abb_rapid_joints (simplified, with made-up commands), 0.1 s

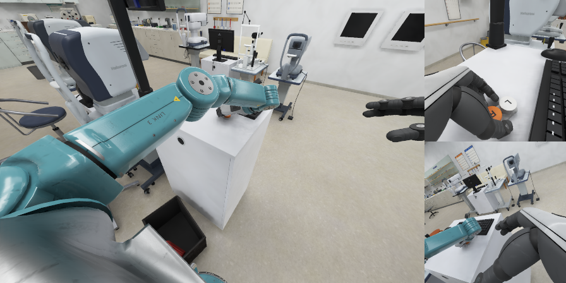R joints 75 45 -33 122 -98 67 -88, 480 -70 1173, -12 90 -42, 99 6 -14, 96, tips 15 -12 123, 21 106 124, 4 106 125. L joints 106 8 -126 44 -103 102 1, 660 327 948, 47 47 -75, 71 -71 0, 25, tips 16 -19 124, 15 -74 125, 6 -44 75. Torso joints 246. Camera 161 48 1305, 59 42 -69, 58 -82 0
T_ROB_R: MoveAbsJ [75.1,45.0,-33.2,121.8,-98.5,67.1,-88.4], v10, fine, tool0;
T_ROB_R: g_MoveTo 96.0;
T_ROB_R: Set_thumb [15.0,-12.0,123.1];
T_ROB_R: Set_index [21.2,105.6,124.3];
T_ROB_R: Set_middle [4.0,106.3,125.3];
T_ROB_L: MoveAbsJ [106.4,8.1,-125.9,43.6,-103.4,102.2,0.8], v10, fine, tool0;
T_ROB_L: g_MoveTo 25.1;
T_ROB_L: Set_thumb [15.6,-19.0,124.1];
T_ROB_L: Set_index [15.4,-74.2,125.4];
T_ROB_L: Set_middle [6.2,-43.9,74.5];
Set_torso [245.8];

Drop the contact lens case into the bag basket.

T_ROB_L: g_MoveTo 19.8;
T_ROB_L: Set_thumb [15.5,-22.1,124.1];
T_ROB_L: Set_index [15.4,-69.2,125.4];
T_ROB_L: Set_middle [6.2,-44.0,74.5];
